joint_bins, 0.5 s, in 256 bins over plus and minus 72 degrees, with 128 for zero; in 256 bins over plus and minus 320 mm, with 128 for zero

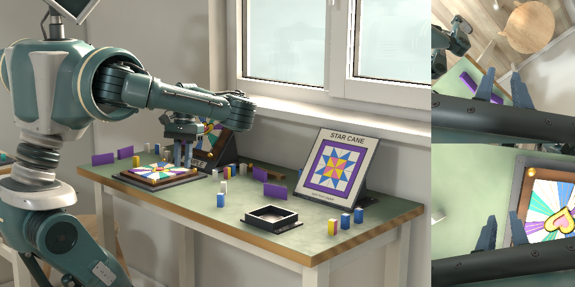R joints 71 37 -84 117 -98 97 60, 341 -120 69, -14 -6 -99, -35 94 0, 23. L joints 87 99 -84 130 -87 92 -22, 290 398 155, 0 -1 -100, 80 60 -1, 28. Torso joints 352. Base. Camera -763 -1481 572, 65 72 -25, 74 -68 -2

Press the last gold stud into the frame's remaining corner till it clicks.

128 130 137 92 137 119 178 52 128 128 128 128 128 128 128 64 128 128 128 128
